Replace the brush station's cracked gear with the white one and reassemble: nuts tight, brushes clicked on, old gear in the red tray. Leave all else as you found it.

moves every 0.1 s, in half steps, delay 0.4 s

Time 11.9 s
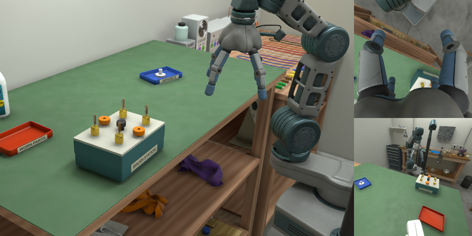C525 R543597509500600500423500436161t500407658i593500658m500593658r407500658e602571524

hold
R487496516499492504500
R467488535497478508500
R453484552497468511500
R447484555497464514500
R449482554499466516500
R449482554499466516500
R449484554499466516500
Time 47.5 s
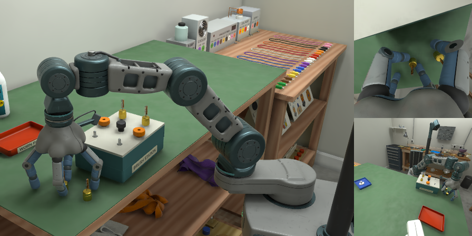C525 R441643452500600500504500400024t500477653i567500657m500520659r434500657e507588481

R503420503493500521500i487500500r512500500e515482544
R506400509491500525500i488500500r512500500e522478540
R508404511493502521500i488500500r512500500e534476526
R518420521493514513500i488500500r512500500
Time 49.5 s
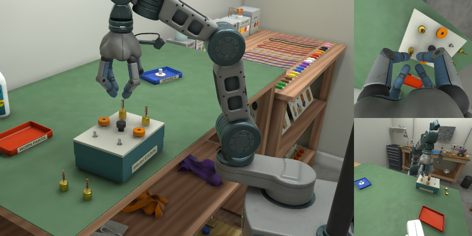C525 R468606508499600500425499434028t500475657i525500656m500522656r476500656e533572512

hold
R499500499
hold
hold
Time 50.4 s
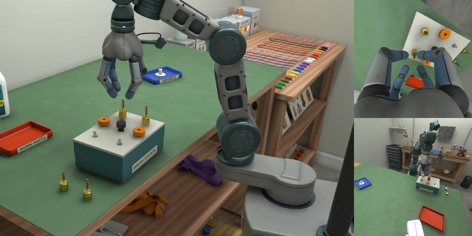C525 R469606508500600500424500435038t500472657i528500658m500528657r472500658e534572513

R501566501t500499502i503500502m500502502r497500502
R503546500t500501499i497500499m500497499r503500499
R501524499t500498501i505500502m500504502r495500502
hold
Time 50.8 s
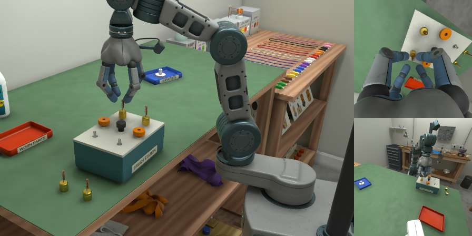C525 R468611507500600500424500435030t500475656i523500656m500524656r477500656e535572513

hold
hold
hold
Rt500505500i495500500m500496500r505500500
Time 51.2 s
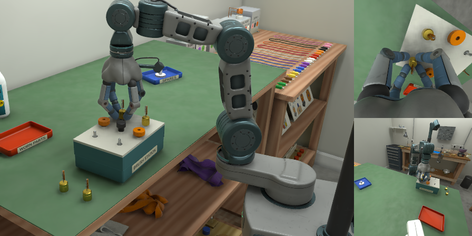C525 R469622507500600500424500435028t500476656i522500656m500522656r478500656e539571514

hold
Rt500505500i495500500m500496500r505500500
Rt500505500i495500500m500496500r505500500
Rt500505500i495500500m500496500r505500500
Rt500505500i495500500m500496500r505500500
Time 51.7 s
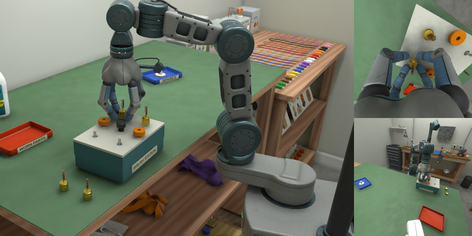C525 R469622507500600500424500435030t500475658i525500657m500525657r475500657e539571514

Rt500505500i495500500m500495500r505500500
Rt500505498i493500497m500494497r507500497
Rt500514492i478500487m500479488r522500487
Rt500523484i465500475m500466476r535500475
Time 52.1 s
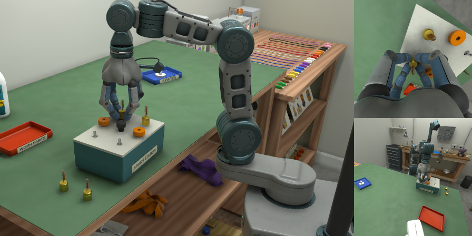C525 R469622507500600500424500435018t500482658i518500657m500519657r482500657e539571514

Rt500526482i462500470m500463472r538500470
Rt500525483i463500471r537500471
Rt500524484
Rm500464473
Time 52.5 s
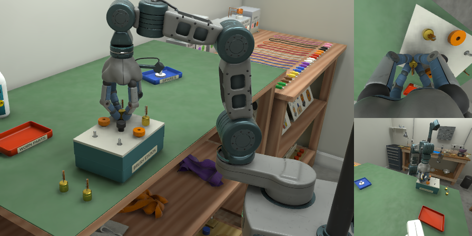C525 R469622507500600500424500435014t500485658i516500658m500517657r484500658e539571514

hold
Rt500523487i483500489r517500489
Ri507500500r493500500
Rt500523486
Ri507500499r493500499
Ri507500500r493500500
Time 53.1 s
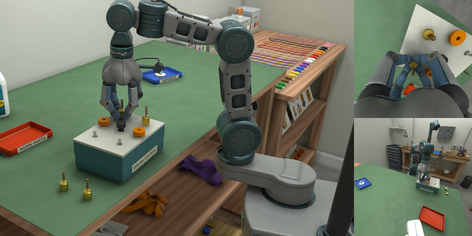C525 R469622507500600500424500435012t500486656i516500657m500516657r485500657e539571514

Ri510500501r490500501
Ri512500502r488500502
Ri513500502r487500502
hold
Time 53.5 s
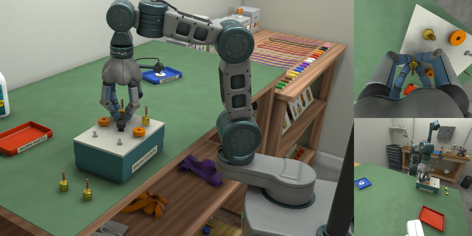C525 R469622507500600500424500435012t500485657i522500656m500516656r478500656e539571514

hold
hold
Ri509500499r491500499
Ri513500501r487500501
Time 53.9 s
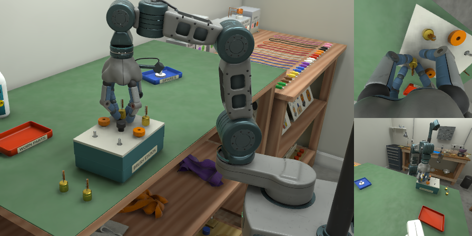C525 R469622507500600500424500435012t500485657i536500658m500516656r464500658e539571514

Ri514500501r486500501
Ri514500500r486500500
Ri512500499r488500499
Ri512500498r488500498
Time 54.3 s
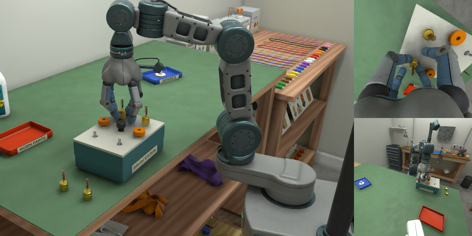C525 R469622507500600500424500435012t500485657i543500658m500516656r457500658e539571514

Ri509500499r491500499
hold
hold
hold
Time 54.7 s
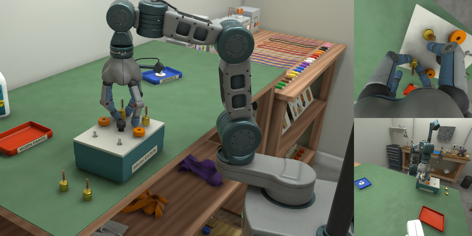C525 R469622507500600500424500435012t500485657i559500659m500516656r441500659e539571514

R497498500504502504500e500500511
R499498499507502507500e499500518
R499500499506500509500
R503500497506500511500
R504498499508500514500
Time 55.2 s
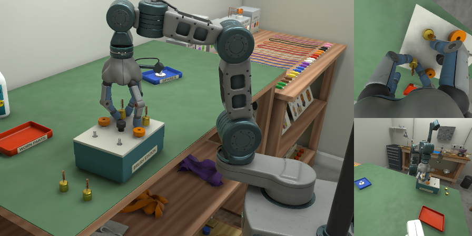C525 R469622507500600500424500435012t500485657i566500658m500516656r434500658e539571514

R504500501510500513500m500476485
Ri502500502
Ri498500503
Ri495500503
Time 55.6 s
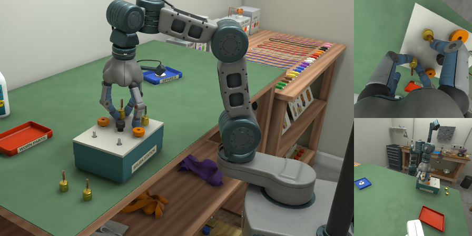C525 R468622507494600505424498435012t500485657i565500657m500516657r434500658e536572519

R496500501510498504500i494500503
Rm500480489
hold
R493498501510492501500
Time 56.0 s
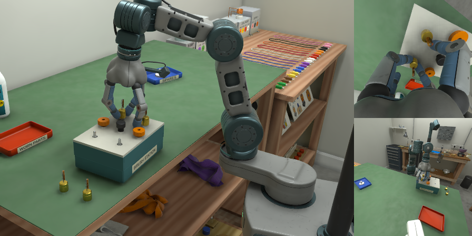C525 R469621507490599505423495436012t500487656i564500656m500518657r434500658e534573521

R492494500507490496500
R490490499504490493500
R490484499504492493500
R489478503503496492500
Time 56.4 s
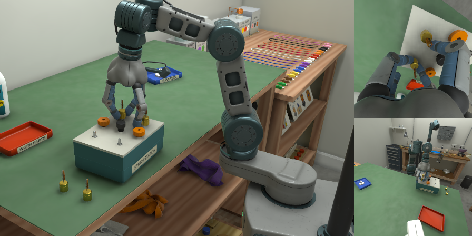C525 R470622507490599504421494438012t500489655i564500656m500521658r434500658e534573521

R484472507503500492500e480504480
R483470511499510496500i509500500
Ri508500500m500475487
R503484506t500515490i506500499m500473486
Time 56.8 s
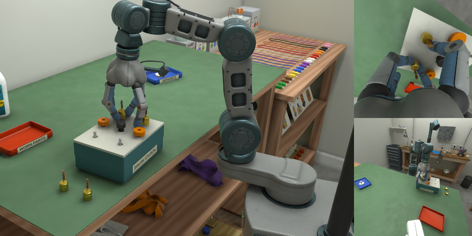C525 R470622507495600501424497435012t500491654i560500656m500522658r434500658e541571516

R501498501501498501500t500512493m500471485
R499502499501498501500t500511493
hold
hold
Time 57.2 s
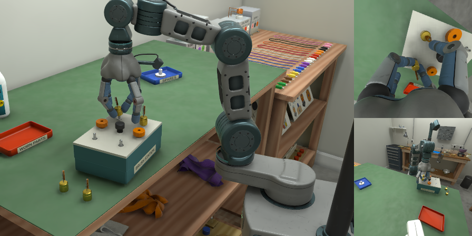C525 R468619507501600499423500436011t500495652i565500658m500525660r434500658e538572513

hold
hold
R497482503499500499500
R490464507
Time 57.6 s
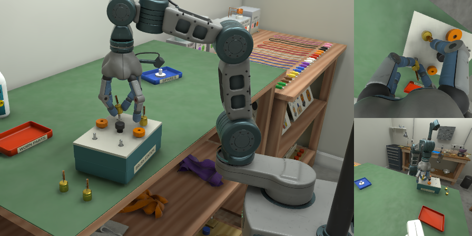C525 R469618508500600500424500435012t500495652i567500657m500525660r434500658e538571513

R474466517
R460480528
R440498542
R425510552
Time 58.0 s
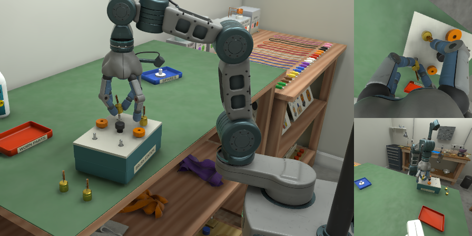C525 R468617508500600500424500435012t500495652i567500657m500525660r434500658e538571513

R419520558501500507500
R422526555503500514500
R439538544504500513500
R456556530501500504500
